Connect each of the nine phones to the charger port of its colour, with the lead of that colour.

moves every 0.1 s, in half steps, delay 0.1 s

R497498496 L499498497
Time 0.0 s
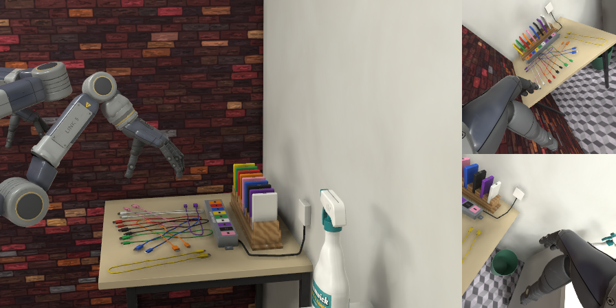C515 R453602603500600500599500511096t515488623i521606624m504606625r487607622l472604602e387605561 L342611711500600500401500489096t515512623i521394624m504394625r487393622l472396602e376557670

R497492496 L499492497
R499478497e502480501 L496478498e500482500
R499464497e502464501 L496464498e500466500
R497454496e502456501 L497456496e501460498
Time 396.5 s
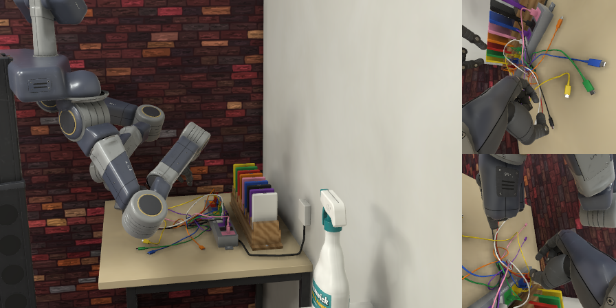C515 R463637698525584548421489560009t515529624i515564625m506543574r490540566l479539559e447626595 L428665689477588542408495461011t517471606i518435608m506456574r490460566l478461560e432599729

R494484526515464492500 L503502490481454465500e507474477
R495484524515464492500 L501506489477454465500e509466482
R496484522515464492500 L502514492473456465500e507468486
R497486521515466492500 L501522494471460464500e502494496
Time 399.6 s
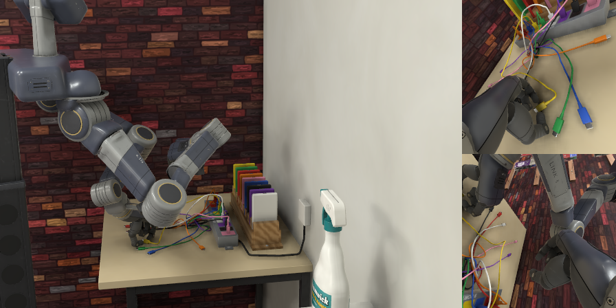C515 R462631707505571570402490517009t515529624i515564625m506543574r490540566l479539559e458622605 L433682682504600507446508416010t517471606i518435608m506456574r490460566l478461560e424616728

R502490492494508504500
R504480482489520510500
R510478469482530518500
R515480459480538524500
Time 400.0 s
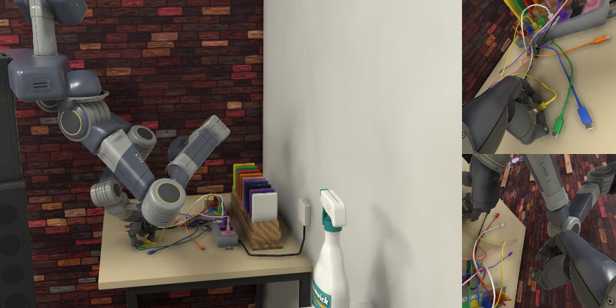C515 R462629705507574567404487524009t515529624i515564625m506543574r490540566l479539559e457622604 L433682682504600507446509416010t517471606i518435608m506456574r490460566l478461560e424616728

R519482451477542525500 Lt501503502
R520486450476544526500
R520488450476544526500e488478461
R521490450475542525500
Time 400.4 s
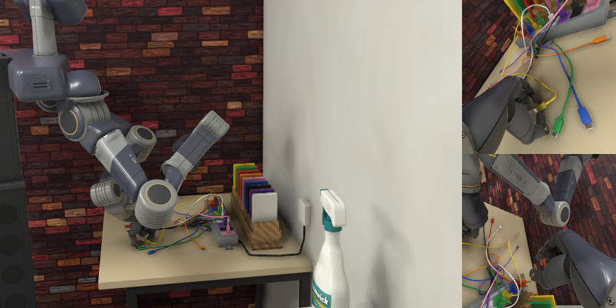C515 R467626694510586551419477554009t515529624i515564625m506543574r490540566l479539559e454620596 L433682682505600507446509416010t517471606i518435608m506456574r490460566l478461560e424616728

R521490452475542525500
R519490456477542525500
R514494467482534520500
R508496479486524515500
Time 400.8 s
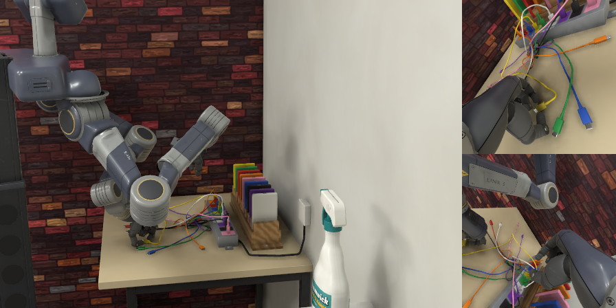C515 R472624682505595530449477583009t515529624i515564625m506543574r490540566l479539559e451615588 L433682682504600507446509416010t517471606i518435608m506456574r490460566l478461560e424616728

R502498492491514509500
R498498499
hold
Lt501503503
Rt500496500i500505500 Lt501498502i500504500
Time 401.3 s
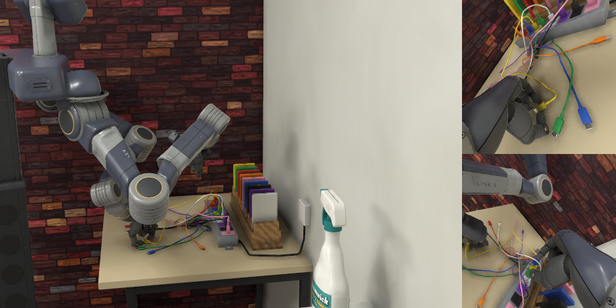C515 R473624679502597525458478588009t515529624i515564625m506543574r490540566l479539559e451613586 L433682682504600507446509416011t517471606i518435608m506456574r490460566l478461560e424616728

Rt500495500i500506500 Lt500496501i500505500
Lt500496500i500505500
Li500505500
L498504504i501505500
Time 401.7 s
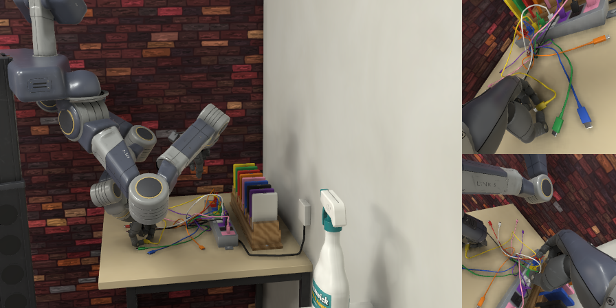C515 R473624679502597525458478588016t515525624i515569625m506543574r490540566l479539559e451613586 L433682681504600507446508416005t517467606i518439608m506457574r490460566l478461560e424616728

Lt501499501i501505500
Li501506500
Lt500503501i500505500
Lt500501500i500501499
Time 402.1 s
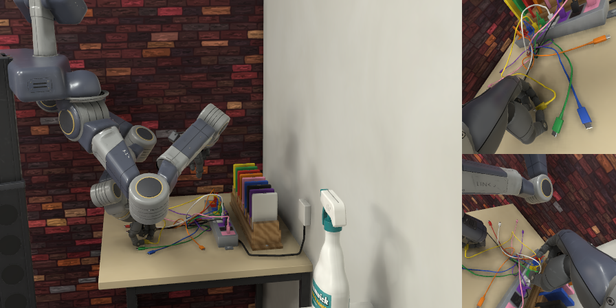C515 R473624679502597525458478588017t515524624i515569625m506543574r490540566l479539559e451613586 L433682682505600507446509416000t518466606i519445608m506457574r490460566l478461560e424616728

Lt500497498i500502497m500500498r500500499l501500499
Lt501493497i501504496m500500497r500500497l501500497
Lt501493497i501505497m500500497
L497498501t501493498i501506498m500500497r500500497l501500497
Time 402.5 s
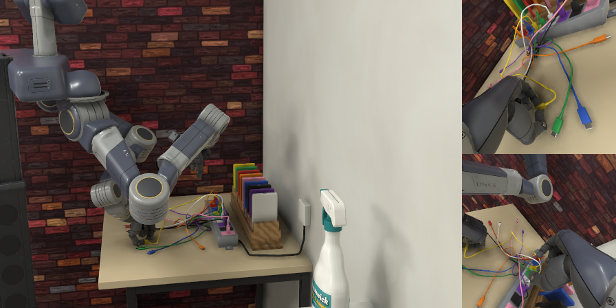C515 R473624679502597525458478588017t515524624i515569625m506543574r490540566l479539559e451613586 L433683682504600507446509416000t518464605i519447606m506456572r490460564l479461558e424616728

L497492501m500500497r500500497l501500497
L497484501m500500497r500500497
L497472501t501493497i501507497m500500497r500500497l500500498
L498464499m500500497r500500497l500500498e513478500
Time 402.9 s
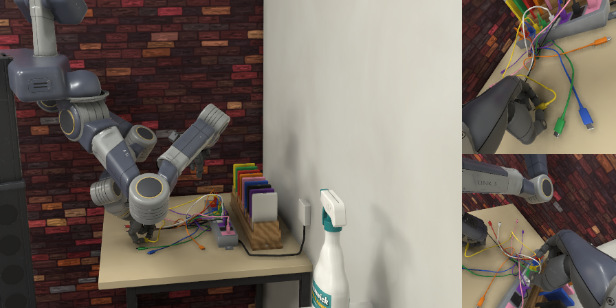C515 R473624680502597525458478588017t515524624i515569625m506543574r490540566l479539559e451613586 L433680682505600508446509416000t518464605i519447607m506456569r490460561l479461555e424616729

L505460485e521462484
L511460468499500497500m500500497r500499498l500499498e523458467
Re502494496 L519462451492496494500e515468463
L526466441480490491500e508482475
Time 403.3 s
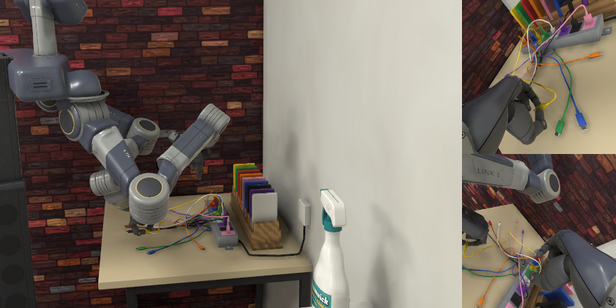C515 R473624680502597525458478588017t515524624i515569625m506543574r490540566l479539559e451613586 L435672677506600507446509416000t518464606i519447608m507456565r491460558l479460553e428609725

L525472448464482483500m500499498r499499499l500499499e502496501
L521478461452476475500e497510525
L517484473446474474500e493518539
L516488476445474476500r500499499l500499499e474550545
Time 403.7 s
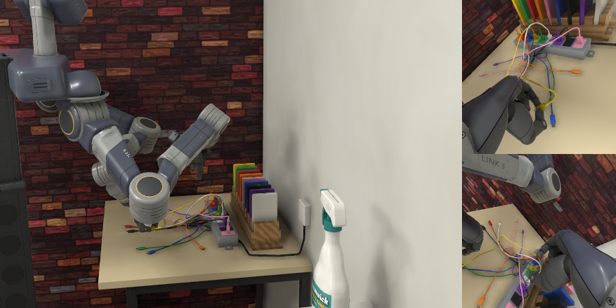C515 R473624679502597525458478588017t515524624i515569625m506543574r490540566l479539559e451612586 L441666665521596480459490409000t518464606i519447608m507455563r490459557l478459551e429608724

L513488477446472479500e440594547
L514488480447470481500e411616537
L516488485446470483500e394612527
L516488490445468485500e382602515
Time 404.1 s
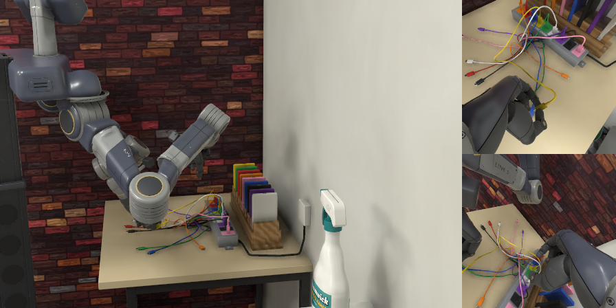C515 R473624680502597525458478588017t515524624i515569625m506543574r490540566l479539559e451612586 L446663659541577452475458413000t518464606i519447608m507455563r490458556l478458551e417625733

L516488494446468488500e377586499
L517488497448468493500e377570483
L517486501452468499500e392550475
L519484507454470503500e409532472
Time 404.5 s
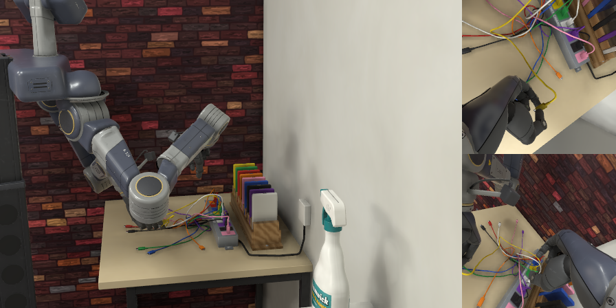C515 R473624680502597525458478588017t515524624i515569625m506543574r490540566l479539559e451612586 L451659658559552438492428431000t518464606i519448608m507455563r490458556l478458551e392644733

L523478522461478508500e440518482
L527472537466488515500
L530468552479506512500
L530470563495526506500
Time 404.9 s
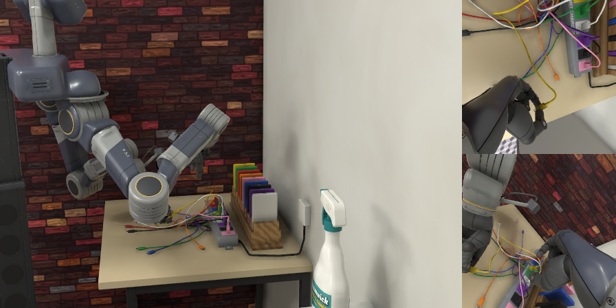C515 R473624679502597525458478588017t515524624i515569625m506543574r490540566l479539559e451612586 L457654663564539434506412453000t518464606i519448608m507455563r490458556l478458551e379648729

L523472564508542497500
R497498501 L517474561515550487500
R496498503504492497500 L514478558518552480500
R495500506510482494500 L513482553518552476500
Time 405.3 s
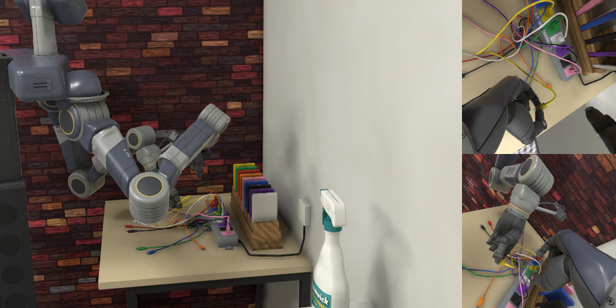C515 R473624680502597525457478588017t515524624i515569625m506543574r490540566l479539559e451612586 L461648676543542420487415449000t518464606i519448608m507455563r490458556l478458551e379648733

R494500513517468488500 L510484549518552471500
R492500521525456485500 L510484549517552468500
R492498525527450484500 L508486548516552466500
R492496527529450485500e523508535 L506486547515552463500
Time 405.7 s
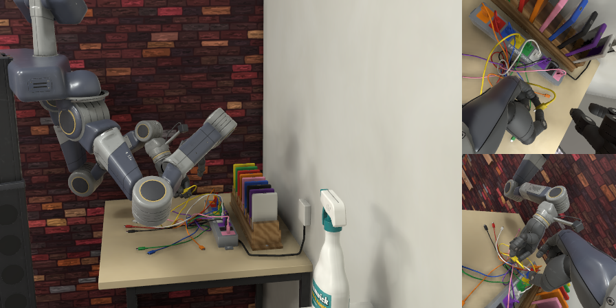C515 R472624683502592540434471569017t515524624i515569625m506543574r490540566l479539559e452616590 L463645687519546413450429451000t518464606i519448608m507455563r490458556l478458551e378648736

R493494528529448485500e528502538 L503486544515550460500
R492494530529448485500e532500544 L504486542514550458500
R491498533528448487500e534498550 L503488539514550456500
R492500536529450485500e534496554 L502488537513548455500
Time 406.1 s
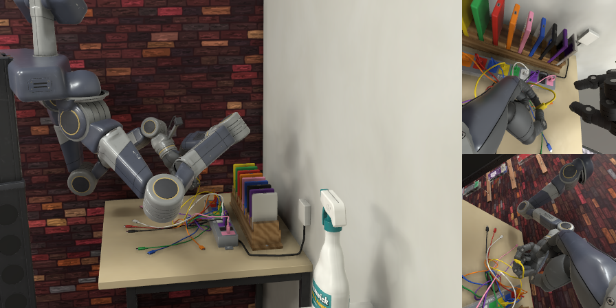C515 R470623690492581558410468531017t515524624i515569625m506543574r490540566l479539559e458617598 L464643696501552415417454470000t518464606i519448608m507455563r490458556l478458551e376648739

R492506536526458488500e528498549 L501492529510538465500
R491512533520468490500e520498541 L499494520507524477500
R492510521512482494500 L497496510503512488500
R495502506504494497500
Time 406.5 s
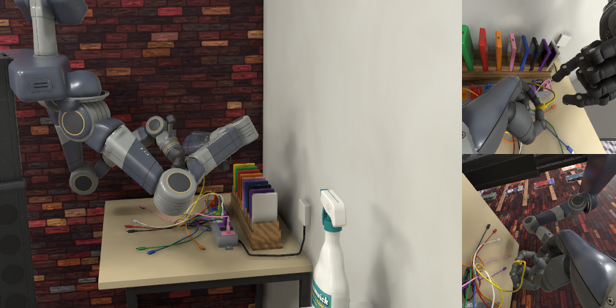C515 R469624698480571567404473499017t515524624i515569625m506543574r490540566l479539559e464617608 L464641702494558419404476490000t518464606i519448608m507455563r490458556l478458551e376648741

R496500500
hold
hold
R497504507496506503500
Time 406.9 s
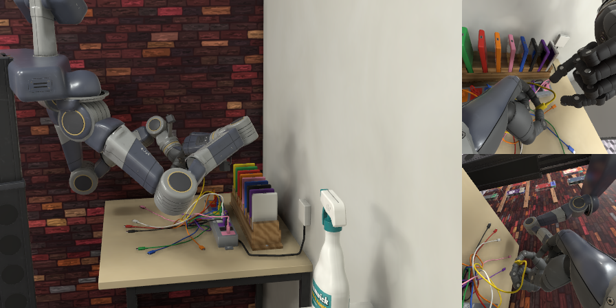C515 R468624698479571567403474498017t515524624i515569625m506543574r490540566l479539559e464617609 L464641702493559419403476490000t518464606i519448608m507455563r490458556l478458551e376648741

R493512514493516505500
R489516519490520506500
R488516521490520506500
R490512515493516505500
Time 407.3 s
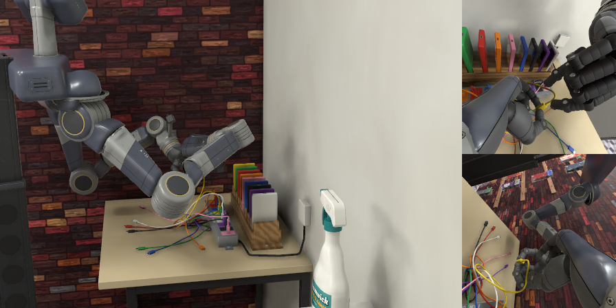C515 R467627701484574565405470510017t515524624i515569625m506543574r490540566l479539559e462619609 L464641702493559419403476490000t518464606i519448608m507455563r490458556l478458551e376648741

hold
hold
R493516497t501502500
R486532493502498501500t501505500i500496500
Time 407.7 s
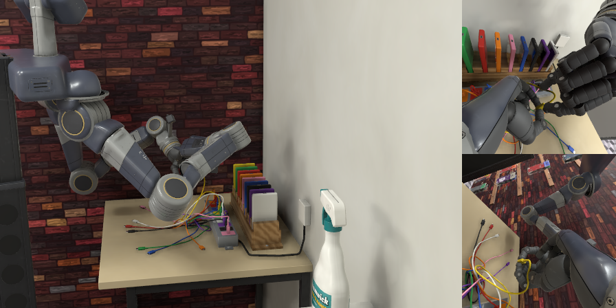C515 R467629703486575564406469516017t515524624i515569625m506543574r490540566l479539559e461620609 L464641702493559419403476490000t518464606i519448608m507455563r490458556l478458551e376648741

R486530493 L498500499501502498500
R489520495t500504500
Rt500504500i500496500 L497498501
Ri500496500
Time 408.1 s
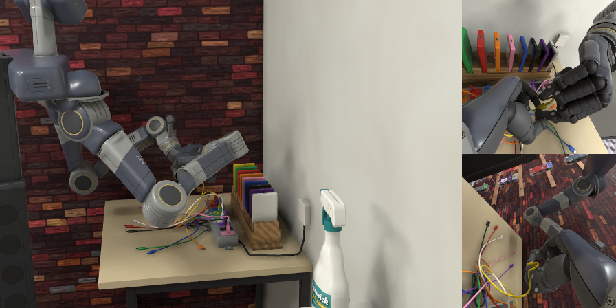C515 R465635701485574565406468515011t514529624i515566625m506543574r490540566l479539559e457624608 L464642702493559420403476491000t517464606i519448608m507455563r490458556l478458551e376648741

Rt501504500i500496500
Rt501504500i500495500
Rt501504500i501495500
Rt501504500i501494500
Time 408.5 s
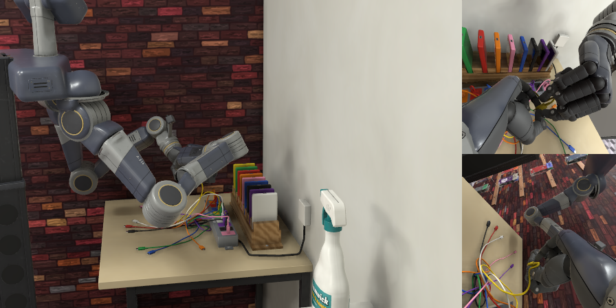C515 R465635701485575565406468515005t514533624i515562626m506543574r490540566l479539559e457624608 L464642702493559419403477491000t517464606i519448608m507455563r490458556l478458551e375648741

Rt501505500i501494500 Lt501492497i501508496r500499499
Rt500505500i500493500
Rt500505500i501492499
Rt500505500i501492499
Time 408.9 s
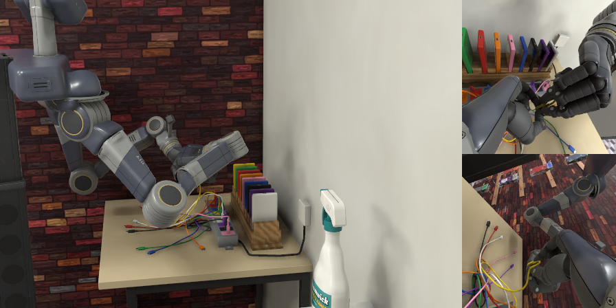C515 R465635701485575565406468515000t515537625i516558627m506543574r490540566l479539559e457624608 L464641702493559419403477491000t516464606i519448608m507455563r490457556l478458551e375648741

Rt500501500
Rt501507498i502491498
Rt501512496i502486495m500500497r500500498l500500498
Rt502515495i503483494r500500497l501500497
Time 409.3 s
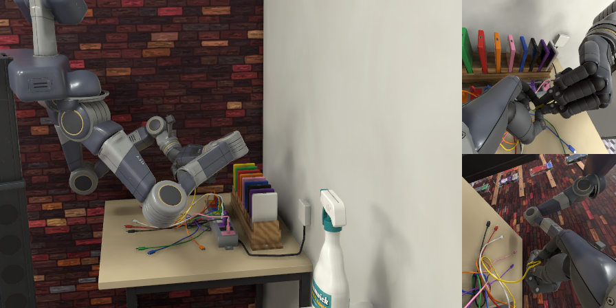C515 R465635701485575565406468515000t515537625i516555627m506543574r490540566l479539559e457624608 L464641702493559419403477491000t516464606i519448608m507455563r490457555l478458551e376648741

Rt501515495m500500497
Rm500500497r500500497l501501497 Lt502491496i502508495
Rm500500497r500500497 Lt502495500i501505499m500500501r500500501l500500501
Rm500500497l500500498 L497496501t503510512i498489511m500501505r500500503l501502503
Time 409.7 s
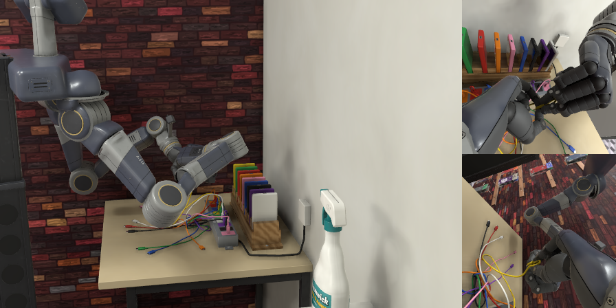C515 R465634701485574565406468515000t515539625i518554627m506543570r490540562l479540556e457624608 L464642702493559420403477491000t517463606i521448608m507455563r490457555l478458551e376648741

Rm500500497r500500497l500500498 L498494504t498526517i496471517m500501506r500502508l501503505
R498498499 L497494507500500500500t498529514i496463514m500502508r500502506l501502507
R498492495m500500497r500501497l500501498e505492494 L499492521t499527507i497470506m500500507l500501506
R500486491 L499484539t499514502r500500502
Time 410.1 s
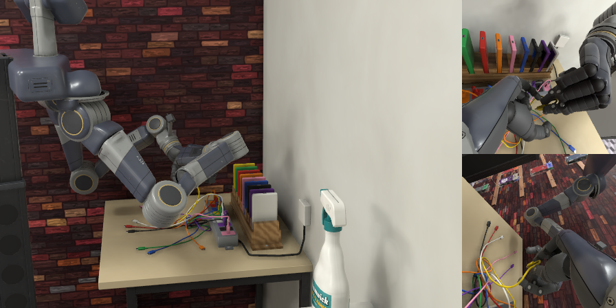C515 R465634701485575565406468515000t514539625i518554627m506543566r490540559l479540553e457624608 L464641704493559419403476491037t516488623i517416626m507457570r490459562l479461557e376648741

R505486498498508495500 L502484543503494499500i499496499r500500502
R513488511492518489500m500501498r499501499l500501499 L503490535505486498500t499501500
R525490536483532485500 L509498542509474500500i500501500r500500502
R540488566475544483500 L516504563513458500500
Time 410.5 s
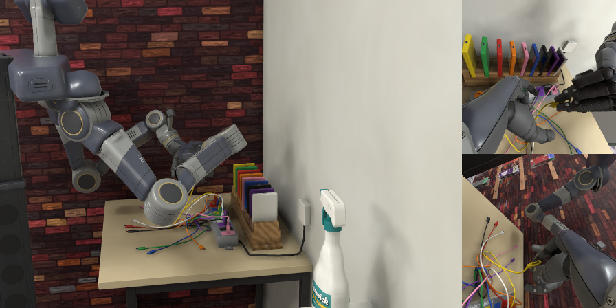C515 R468632702495578562407474525000t514539625i518554626m506544564r490541557l478541552e458622606 L465638712500561421404478483051t515498625i515408625m507456574r490459564l478461559e377647743

R549486592472552489500m500501499r500501499e556446545 L522506584514448502500
R555482608474556499500e562438565 L523506595512446508500
R557482612480558506500e556440578 L521504603507446512500
R557482612485560508500e545442582 L520502607503446517500
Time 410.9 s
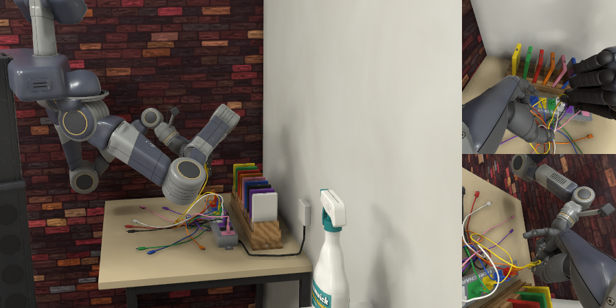C515 R480630721519589542423487562000t514539625i518554626m506545562r490542556l478542551e469612615 L471640731525568432418477447051t515498625i515408626m507456574r490459566l478461559e375648742

R557484607486562507500 L519498609498448523500
R556484605485562504500 L517494608493452528500
R560490602486562502500 L512494586492460527500e550468548
R564496597485562499500 L505496554491470523500
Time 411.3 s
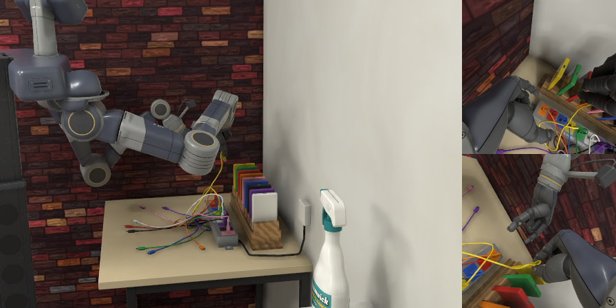C515 R493627744528594520459493591000t514539625i518554626m506545562r490542556l478542551e477599634 L476640755536572441449463423051t515498625i515409626m507456574r490459566l478461559e383644749

R563502577487552498500 L501498525493482514500
R556510549493534497500 L499498506
R541518522497516496500
R518520504499506497500
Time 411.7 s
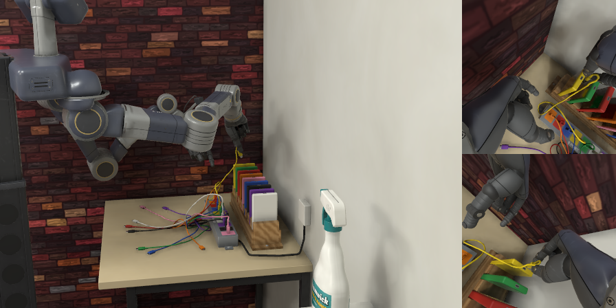C515 R507629758532595502490501599000t514539625i518554626m506545562r490542556l478542551e476589655 L477640761536573442461455419051t515498625i515409626m507456574r490459566l478461559e388640754

R504516497
L499498497
hold
hold
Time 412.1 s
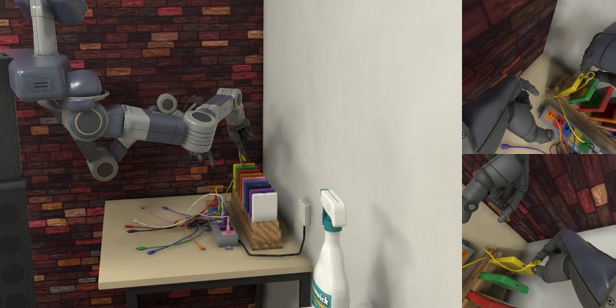C515 R508631758533594501491502600000t514539625i518554626m506545562r490542556l478542551e475590657 L477639760536573442461456419051t515498625i515409626m507456574r490459566l478461559e388640754

hold
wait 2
R500498496e502494501 L500498496
hold
hold
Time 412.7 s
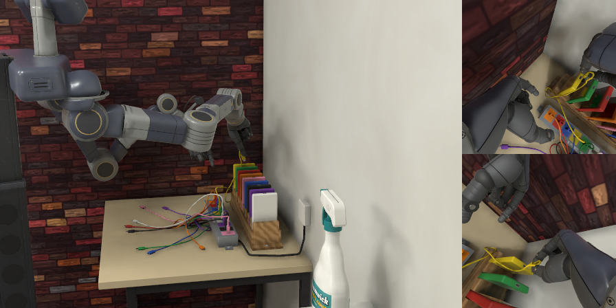C515 R508631758533594501491502600000t514539625i518554626m506545562r490542556l478542551e476590657 L477639760536573442461456419051t515498625i515409626m507456574r490459566l478461559e388640754

hold
R477488487502498501500 L493500486501506494500t500498499i499503497
R456478472507498503500 L486500469502514486500t501493494i500511485
R441480443515498510500 L479502448504526473500t501489486i501512482
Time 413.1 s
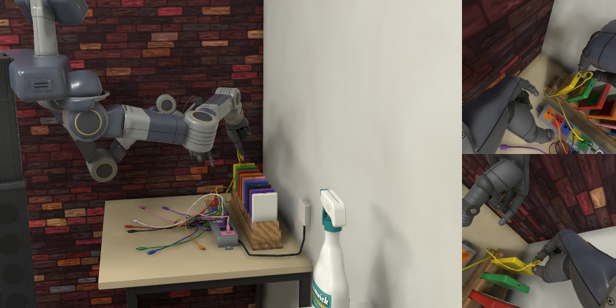C515 R505630756532595503490500599000t514539625i518554626m506545562r490542556l478542551e476589655 L477640758537572441457457420048t515496624i515411624m507456574r490459566l478461559e388641754

R434490415524498514500e507548384 L475504428504536464500t501489484i502510486
R434506397533500518500e488574359 L477506418500542462500t500491488i501510495
R435520391539504521500 L481508420499544464500t501489494i501511499
R439532391542510523500 L486508427496546467500i501505500
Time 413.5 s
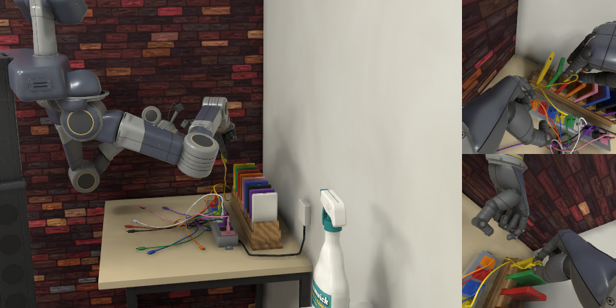C515 R491629739523595522491479597000t514539625i518554626m506545562r490542556l478542551e477600631 L472641743536564432428473436026t516483608i516427608m507456574r490459566l478461559e375647744

R441534396544514523500 L492508434493546472500t501496499i501505500
R443534406540518523500e358612394 L498508448492546474500t500497500i500501500
R446534419533520524500e349590421 L505508458491546473500t499503499i500503499
R457528442524518520500e369564453 L509508467489546472500t500499500i500501500
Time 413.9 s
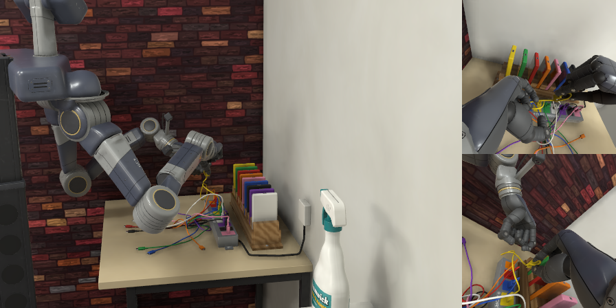C515 R479636718512586549508450586000t514539625i518554626m506545562r490542556l478542551e453626603 L470642729523554419407488466016t517476607i517433608m507456574r490459566l478461559e369649738

R470520461516516517500e403540476 L511508472489546472500t501497500i500501500
R483512481508510511500 L510508478490540475500t501496500
L509508482491528482500t500499500i500502500
L504506487495514491500t500497499i501505499m500500499r500500499l500500499
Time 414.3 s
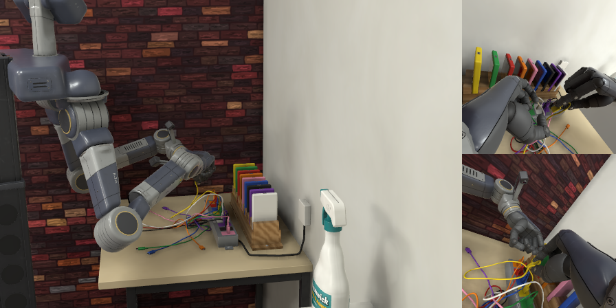C515 R473639711509581557521442579000t514539625i518554626m506545562r490542556l478542551e431636596 L472644723505544410400505497014t517474606i517434608m507456574r490459566l478461559e374648743

Lt500500499i500501500m500500501r500500501l501500500
L496498498501502498500t500499500i500499500
Ll500500501
R498500499
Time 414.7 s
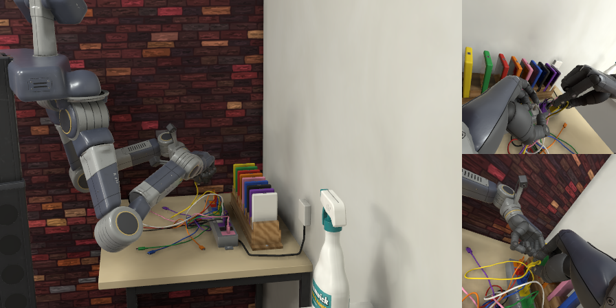C515 R473639711509582557521443579000t514539625i518554626m506545562r490542556l478542551e431636596 L473644722502543410400508501012t517473606i518435607m507456574r490459566l479461559e375647744

L498500499i500499500
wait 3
R497500501
hold
hold
R498498499
L497500492500498500500
L499506471502494496500
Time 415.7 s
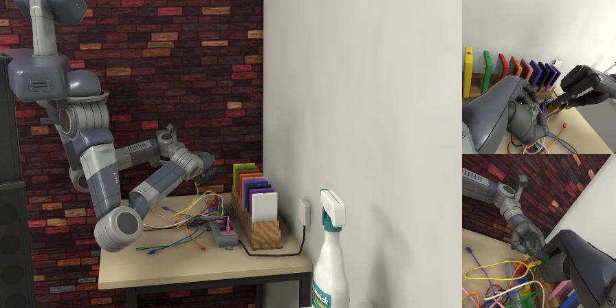C515 R473640711509582557521443579000t514539625i518554626m506545562r490542556l478542551e431636596 L473644722502543410400508501012t517472606i518434608m507456575r490459566l478461560e375647744

L498510457503492495500
L497506461
L498498472
L499496484
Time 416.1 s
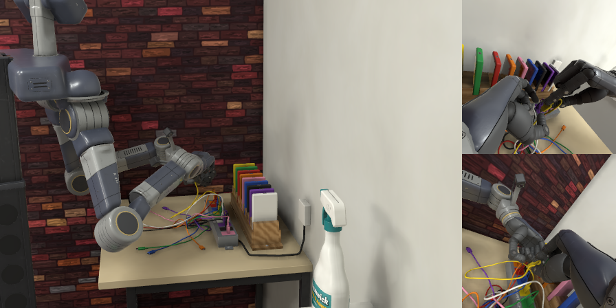C515 R473640711509582557521443579000t514539625i518554626m506545562r490542556l478542551e431636596 L473646714507544411401510497012t517472606i518434608m507456575r490459566l478461560e371649740

L499498493
hold
hold
L496498498
hold
